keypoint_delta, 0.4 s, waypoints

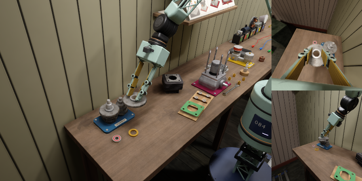R 1 575 797, -40 80 -44, -72 1 69, 45. Base. Camera 1680, 0 57 82, 100 -1 0

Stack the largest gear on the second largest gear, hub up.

R380492504479497509497495501 B500500500
